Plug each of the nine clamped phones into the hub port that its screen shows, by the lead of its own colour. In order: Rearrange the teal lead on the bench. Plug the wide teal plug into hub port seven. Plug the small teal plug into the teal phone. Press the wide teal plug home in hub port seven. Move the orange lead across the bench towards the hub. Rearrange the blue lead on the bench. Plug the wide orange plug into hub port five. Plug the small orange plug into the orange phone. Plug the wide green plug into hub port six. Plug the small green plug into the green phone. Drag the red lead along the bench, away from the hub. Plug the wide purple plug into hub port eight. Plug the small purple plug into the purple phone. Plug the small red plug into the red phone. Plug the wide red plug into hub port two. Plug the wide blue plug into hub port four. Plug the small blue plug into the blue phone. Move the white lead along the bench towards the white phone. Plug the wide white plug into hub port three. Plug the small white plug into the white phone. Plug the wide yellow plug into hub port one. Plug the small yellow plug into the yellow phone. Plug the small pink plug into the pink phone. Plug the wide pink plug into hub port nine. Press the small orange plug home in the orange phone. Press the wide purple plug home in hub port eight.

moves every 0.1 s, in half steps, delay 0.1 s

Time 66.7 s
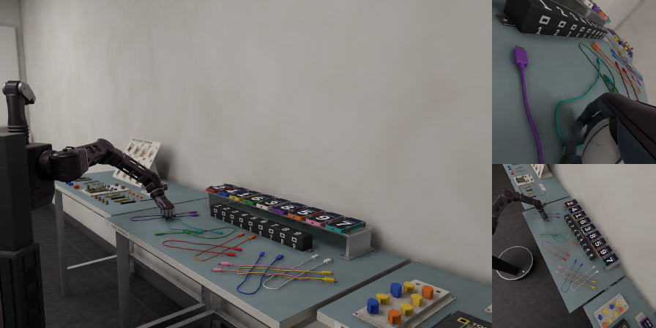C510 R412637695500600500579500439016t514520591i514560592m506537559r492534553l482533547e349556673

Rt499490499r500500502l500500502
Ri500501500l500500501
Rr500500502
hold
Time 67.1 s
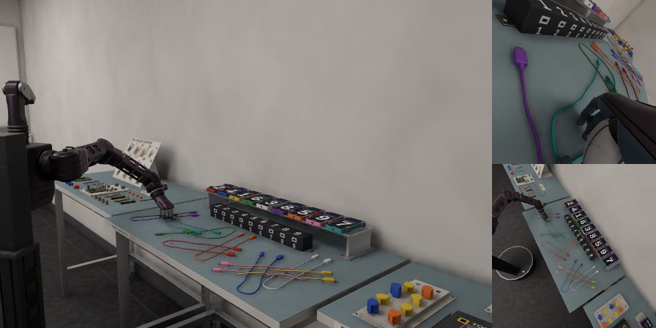C510 R412637695500600500579500439027t513511590i513566591m506536562r492534555l482532550e349556673

Rt501499499
Rt500500499
R498496500
R498486500
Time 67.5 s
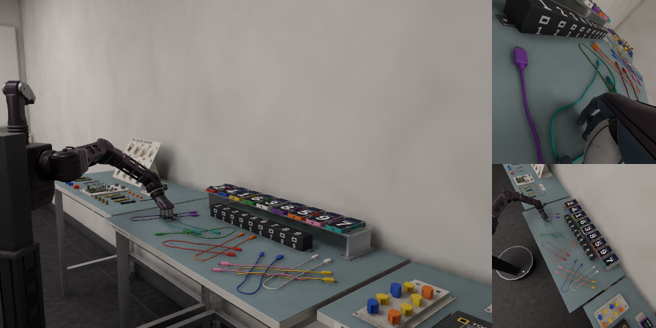C510 R412637695500600500579500439027t513511590i513566591m506536562r492534555l482532550e349556673

R498472500t500501500e500474498
R498460498
R498452498t501501500
R496450498t500501500
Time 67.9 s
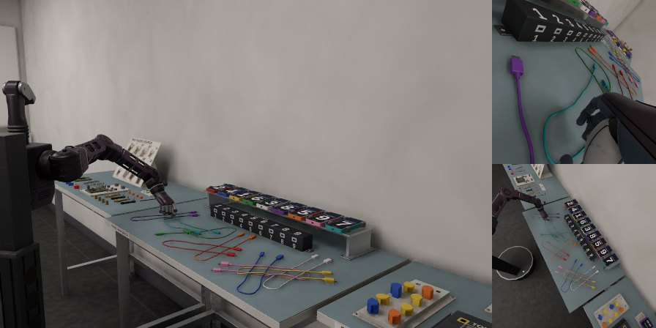C510 R412630695500600500580500439026t513512590i513566591m506536562r492534555l482532550e348550673

R501452492
R519466464500504500500
R537480430500508500500e517468494
R551486399500510500500e529464492
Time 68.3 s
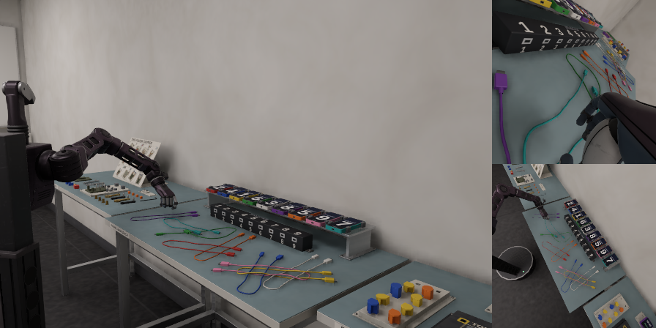C510 R416623688500600500578500437025t513513590i513566591m506536562r492534555l482532550e348543672

R558484386500512500500e542458487
R561482381498512500500e552462484
R559482380498512500500
R559482380500514498500e554484485
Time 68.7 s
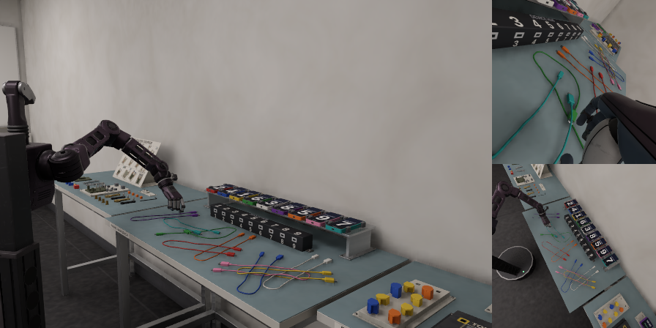C510 R430620663500600500572500431025t513513590i513566591m506536562r492534555l482532550e359535669

R561482381500514498500e554496487
R561482381498512500500e558508487
R561484383498512500500e565510482
R561482383500512498500e572508475
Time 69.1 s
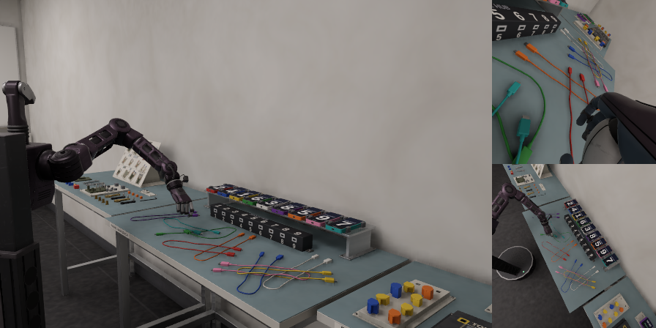C510 R444616638500600500565500424025t513513590i513566591m506536562r492534555l482532550e372535665

R561482383500512498500e579506465
R561482381500512500500
R561482381498512500500
R561482381498512498500
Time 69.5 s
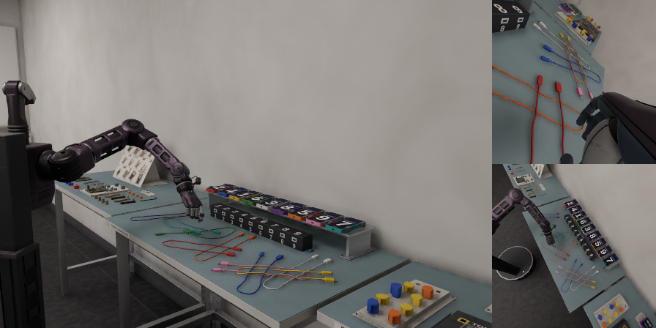C510 R457613613500600500558500418025t513513590i513566591m506536562r492534555l482532550e390534655

R559484382500512498500
R559484382500514498500
R559482384500514498500
R561482385500512500500
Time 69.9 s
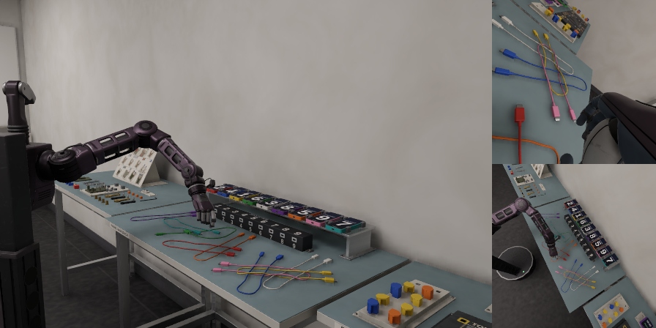C510 R471609587500600500549500413025t513513590i513566591m506536562r492534555l482532550e406535639

R561482385498512500500
R556484390498512498500
R551484397500510498500
R543486415500508498500e535530412
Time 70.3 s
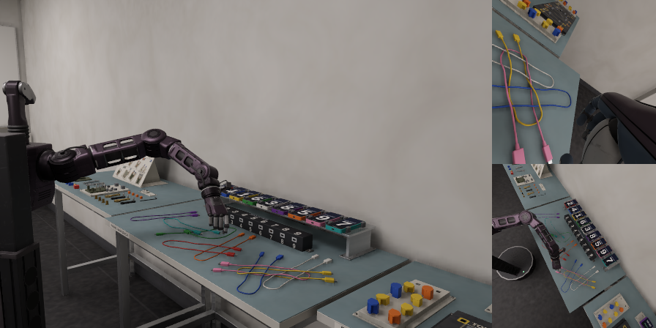C510 R484606563500600500542500409025t513513590i513566591m506536562r492534555l482532550e418543620

R532490435498506498500e525526427
R516494466498504498500
hold
hold
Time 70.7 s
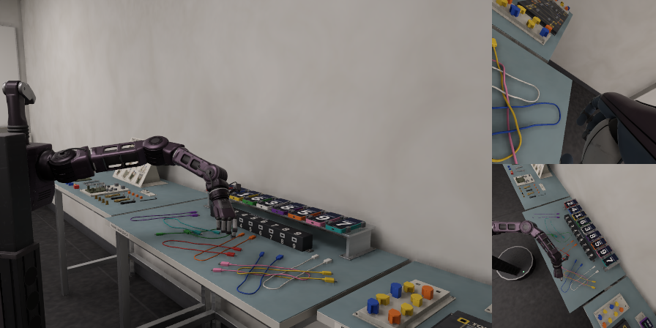C510 R489605554500600500539500408025t513513590i513566591m506536562r492534555l482532550e421546610

hold
hold
hold
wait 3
R471504525500510500500t501511500i501488500
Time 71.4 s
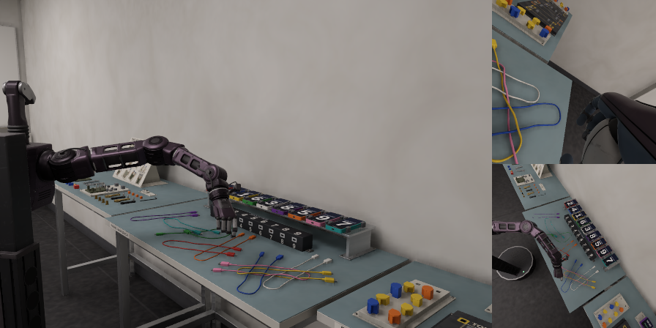C510 R489605555500600500539500408025t513513590i513566591m506536562r492534555l482532550e421546610

R440510549500522500500t500504500i500498500
R417512568500530500500t501506499i501494498m500500498r500500498l500501499
R408514577500534500500t501504500i501495500m500500501r499500500l500501500e460492596
R404516579500536502500t501506500i500496500
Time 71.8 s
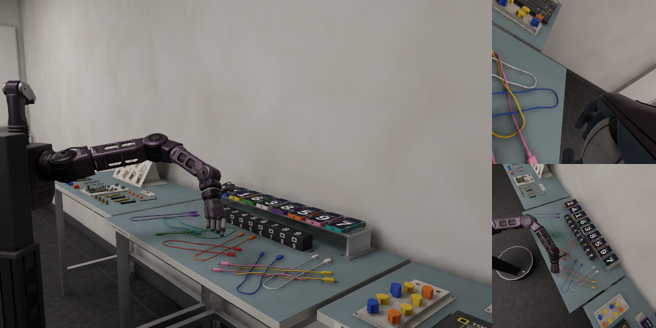C510 R476607565501600500523500403016t514520590i514560590m506536561r492534554l482533550e415543629

R402518579502536502500t500501500i500496501r500500501l500500501
R402518579502536502500t500501500
R402516579500538502500t500501500e440514579
R402516579500538502500t500502499i500496499m500500499l500500499e437510571
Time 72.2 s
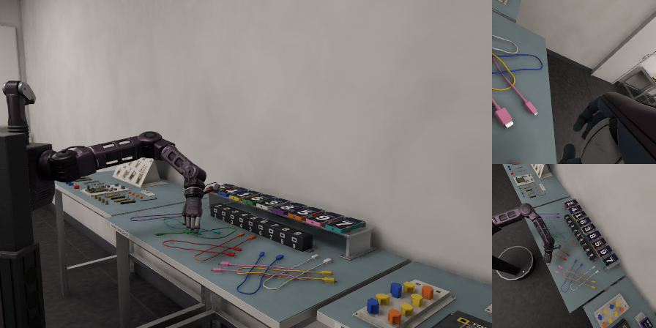C510 R456611582501600500497500400010t514523590i515555591m506536563r492534555l482533550e403545648

R402518579502536502500t501508497i502490496m500500497r500500498l500500498e434510564
R400518578502536502500t500502499i500498499m500500499r499500500l501500500e430514560
R402516577500536502500t500499501i499503501m500500501r500500501e429512554
R402516579500538502500e428508548
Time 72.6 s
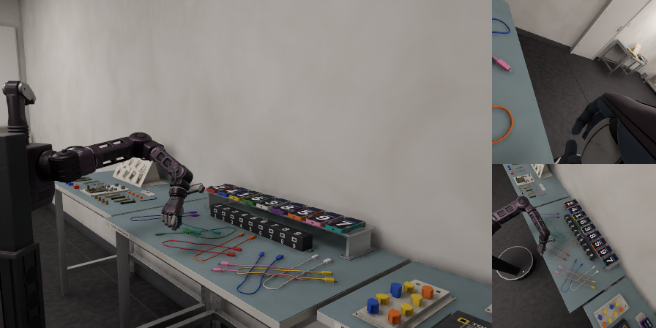C510 R435615598501600500471500404002t515528589i515549589m506536561r491534555l482533549e387548661

R404518579502538500500e429506540
R402518579502538502500e427494533
R402518579502536502500e439464519
R404516577500536502500e451448508
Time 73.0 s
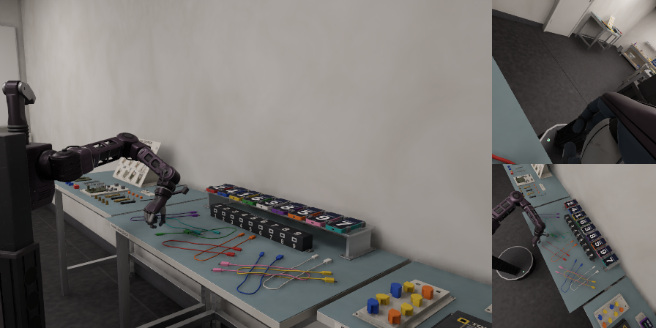C510 R415619615501600500446500416008t514525590i515554591m506536563r492534556l483533550e372545668

R404514577500536502500e453450504
R408514573502534500500e458458501
R417514568502532500500e470454494
R431510556502526502500e489456489
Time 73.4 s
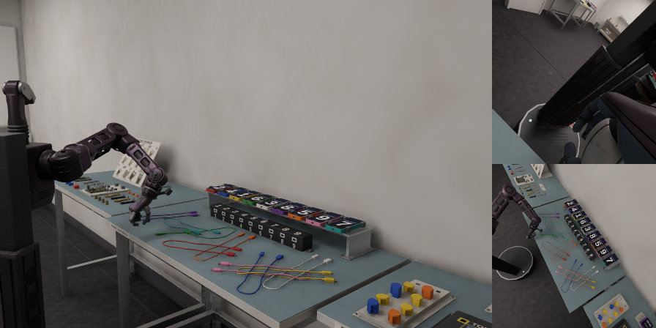C510 R395622630501600499427501431008t514525590i515554591m506536563r492534556l483533550e362536668

R446508544502522502500e493468491
R469504524e495484495
hold
hold
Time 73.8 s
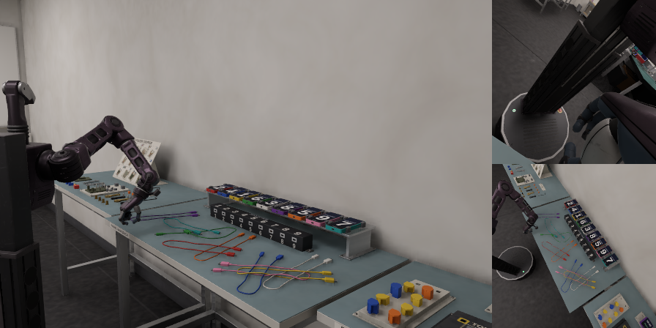C510 R386624638501600500419500441008t514525590i515554591m506536563r492534556l483533550e361531667

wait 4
R498500498
hold
hold
hold
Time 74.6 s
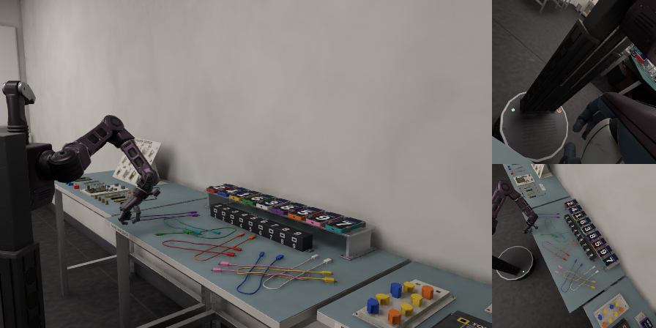C510 R386624638500600500419500441008t514525590i515554591m506536563r492534556l483533550e361531667

B500498501
B498492506
B496482512
B495473519
B494464524
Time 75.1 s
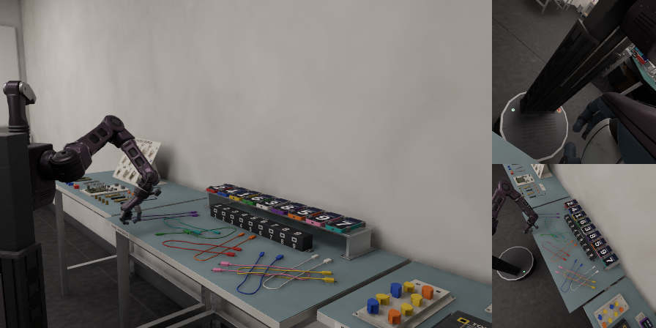C510 R389624638501600500421500439008t514525590i515554591m506536563r492534556l483533550e365531667

R502500498 B493457529
B491451533
B491446537
B490440541
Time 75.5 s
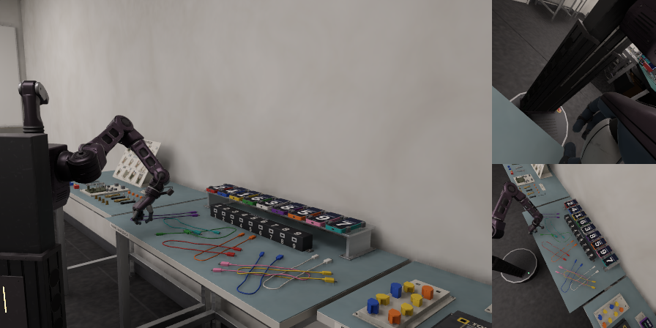C510 R403624640500600500427500432008t514525590i515554591m506536563r492534556l483533550e376531666

B490438542
B490437543
B490437543
B490440542
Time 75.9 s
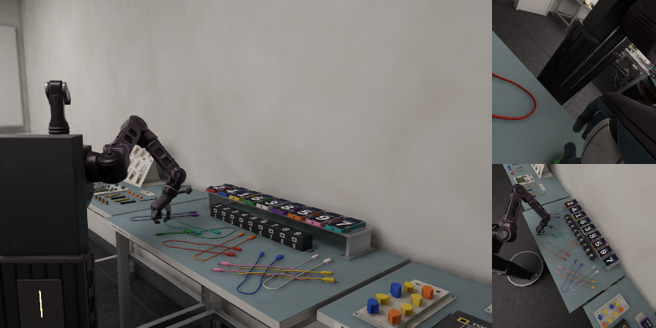C510 R421624644500600500436500423008t514525590i515554591m506536563r492534556l483533550e392531666

B491442540
B491446537
B492452533
B493459528
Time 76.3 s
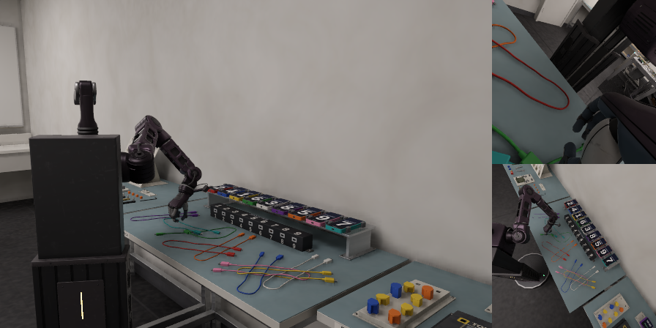C510 R437624650500600500445500416008t514525590i515554591m506536563r492534556l483533550e404531668

B494466523
B495475517
B497484511
hold
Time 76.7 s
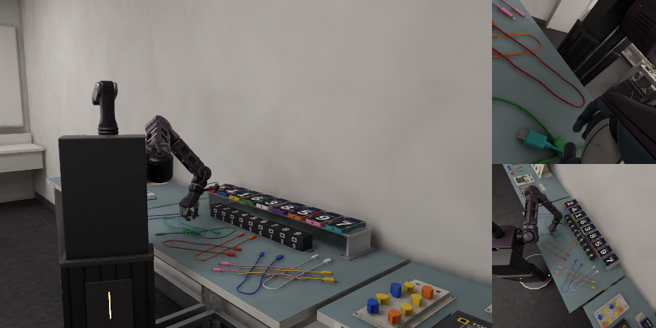C510 R446624654500600500451500413008t514525590i515554591m506536563r492534556l483533550e410531670

hold
hold
hold
hold
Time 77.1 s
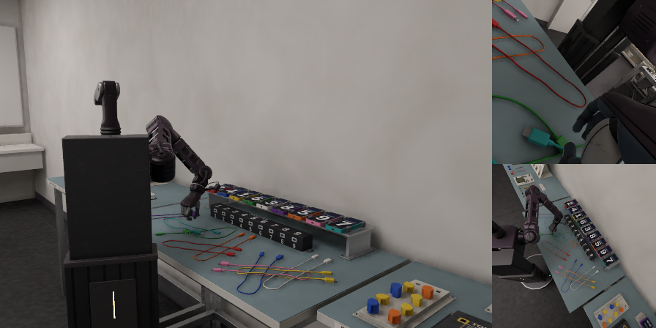C510 R446624654500600500451500413008t514525590i515554591m506536563r492534556l483533550e411531670

R502510496503494508500
R503520494506488517500t501504499i501496499m500500499r500500499l500500499
R505528495507486521500t500501500i500499500m499500500l499500500
R505534495509484521500t501506498i501495498m500500499l500500499
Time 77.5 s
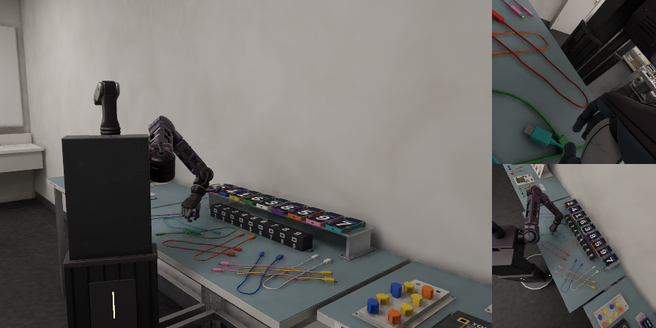C510 R446627654492600502456499410005t515526590i515552591m506536562r492534555l482533550e416533672

R502534496508488515500t500498500i500500501m500500501l500500501
R500532496505494509500t500504498i501495498m500500499l500500499e531518508
R498524498t499498501i499502501m500500501r500500501l500500501
R498518498
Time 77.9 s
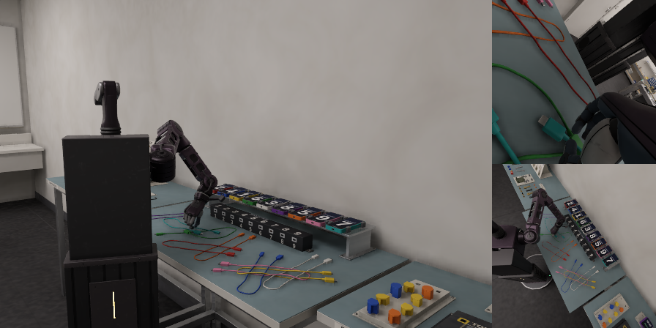C510 R447634653482598506463499407002t515529589i516549590m505536562r492534555l482533550e423537674

R498510498
hold
hold
R500496498t500505500i500495500
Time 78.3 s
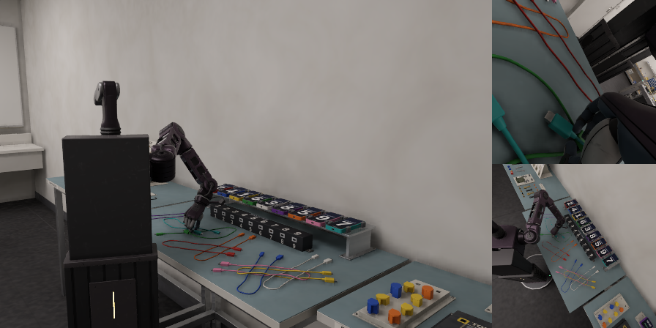C510 R447636653482598506463499407005t514527590i515552591m505536563r492534556l482533551e423538674

R500494498
hold
Rt500503500i500495500
Ri500495500
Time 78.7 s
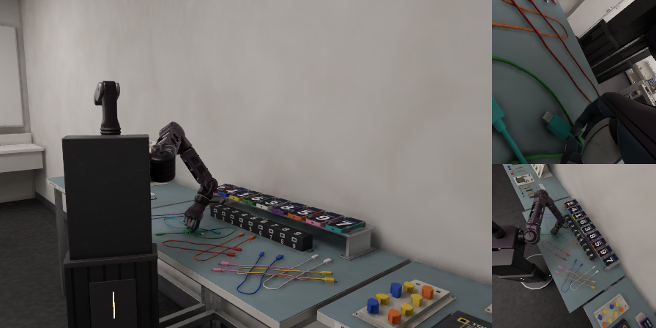C510 R447635653482598506463499407000t514531590i515548592m505536563r492534556l482533551e423538674

Rt500502501
Rt501501499i501498498l500500499
Rt502507495i502493495m500500498r500500498l500500498
Rt502512491i503488491m500500497l501500498
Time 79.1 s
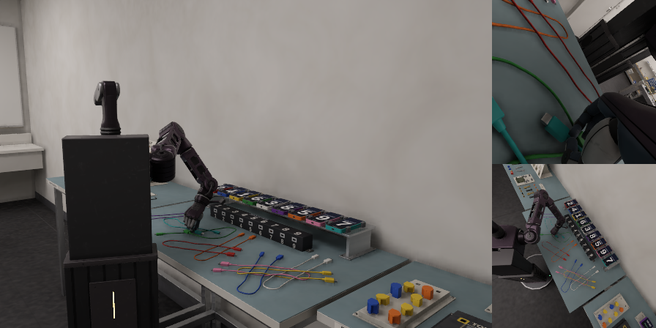C510 R447635653482598506463499407000t514532591i516545592m506536563r492534556l482533550e423538674

Rt502514491i502487491r500500497l501500498
Rm500500497l501500498
Ri502489493m500500497r500500498
Rt502512493r500500498l500500498
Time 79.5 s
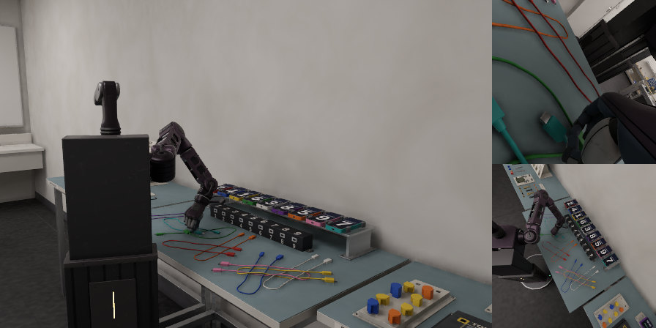C510 R447635653482598506463499407000t515534589i517542590m506536558r492534552l483533547e423538674

R498496498t502513493m500500497r500500498l500500498
R498486498t502513492i502488492r500500498
R498474498t502514492m500500497r500500498l500500498
R498470498t502509495i502491495r500500498
R498472500t501504498i501496498m500500498r500500498l500501498
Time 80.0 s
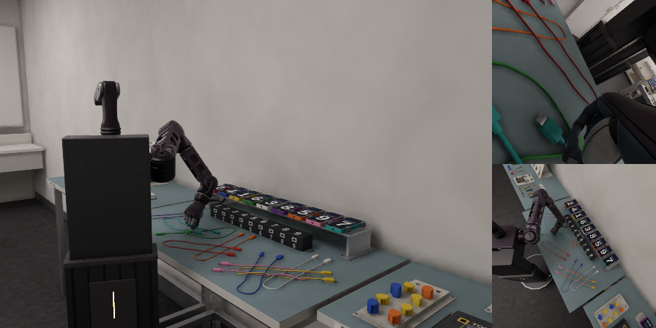C510 R447632653482598506463499407000t515534590i517542591m506536555r492534550l482533545e421535673

R498482498t500501499i500499499m500500498r500501498
Rt500501499m500501499r499501499
Rt500501499i500499499m500501501r499502500l500501501
Rm500500503r500501502l500500502
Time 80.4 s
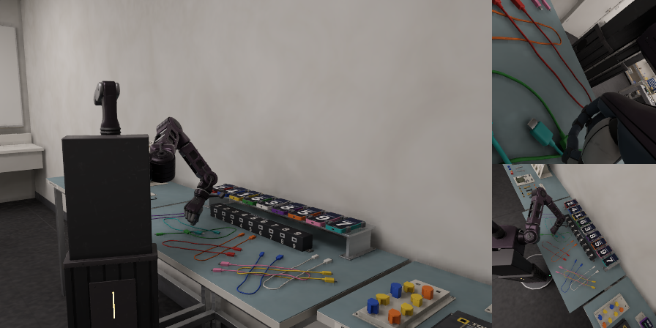C510 R447629653482598506463499407000t514534590i516543591m506537553r492534548l482534543e421533672

Rt500501499r500500501l500500501
Rt500498500i500502500m500500503r500500502l501499502
Rt500494500i499508501m500500505r500500503l500499503
Rt500491501i498512501m500500505r500500504
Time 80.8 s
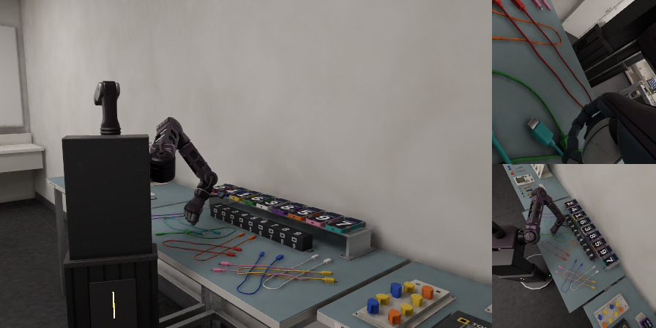C510 R447629653482598506463499407000t514532590i517544591m506537557r492535550l482534545e421533672

Rm500500505
Rl500500501
R500498498500500498500r500500502l500500501
R500496498495502489500i499500500l500500501
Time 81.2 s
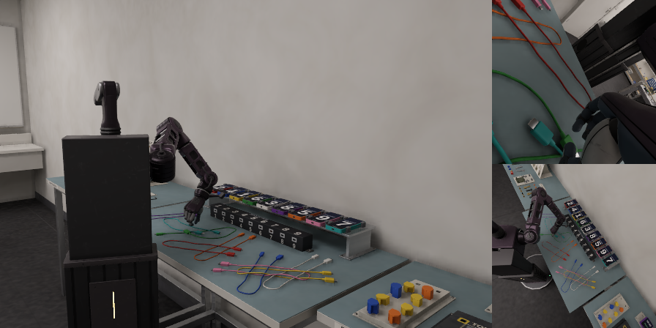C510 R447629653482598506463499407009t514524591i515555592m506537562r492535553l482533548e421533672

R500496498493506479500l500500501e466504498
R500496500491506475500i500499500r500499501l501500501
R500496498493506479500t500501500
R500498498496504487500
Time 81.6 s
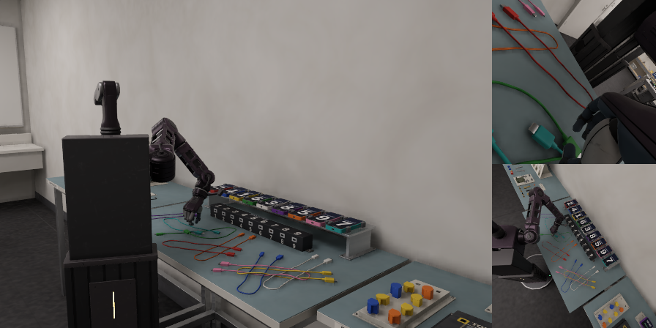C510 R448628653496600501459499409009t514524591i515554592m506537562r492534555l482533549e413535672

Rl500500501
hold
hold
R498514498i500499500
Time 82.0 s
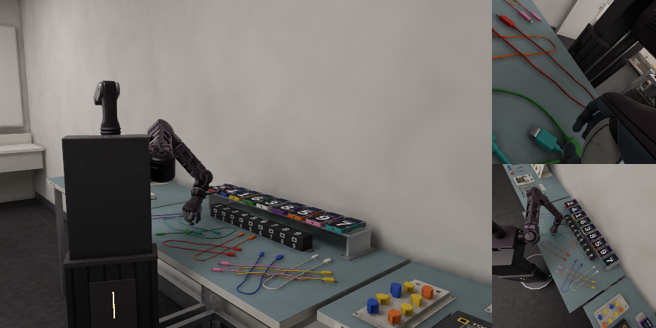C510 R448628653500600500458500409008t514525591i515554592m506537562r492534556l482533550e412535672

R496530498t500504498i500496498m500500499r500500499l500500499
R496536498t500501500i500499500m499500500r499500500l501500500
R496536498t501505498i501494498m500500499r500500499l500500499e513522508
R498530498t500498501i500501501m500500501r500500501l500500501e511520507
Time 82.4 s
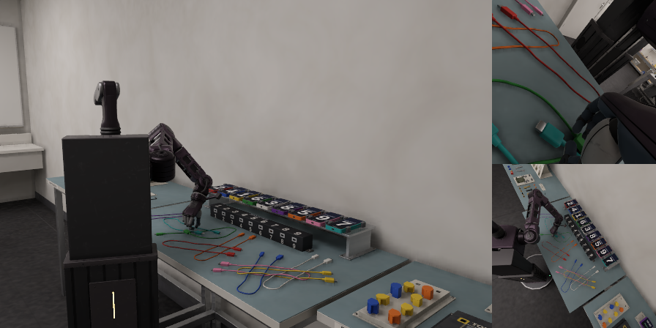C510 R448635653500600500458500409004t515527590i515551591m505537562r491534555l482533550e413541673

R498520498t501504498i501495498m500500499r500500499l500500499e505516505
R498510498t500498501i500503501m500500501r500500501l500500501
R498502498
Ri499504502
